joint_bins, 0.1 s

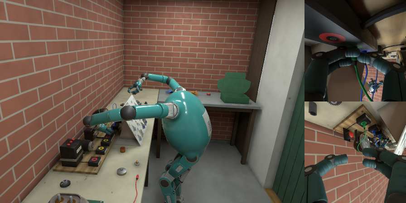R joints 99 84 -56 107 124 -51 -113, 533 -119 241, 28 75 -59, -92 38 5, 26, tips 0 -22 129, 12 21 130, -12 21 130. L joints 102 89 -101 74 -21 86 -29, 466 356 65, -20 -75 -63, 95 -30 6, 1, tips 0 12 129, 12 0 126, -12 -12 130. Torso joints 417. Base. Camera -287 1508 752, 33 -89 -31, -93 -36 4

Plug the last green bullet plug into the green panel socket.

128 128 128 128 128 128 128 53 128 128 128 128 128 128 128 128 128 129 128 129 127 128 130 129 23 128 131 128 128 123 129 128 125 128 128 128 128 128
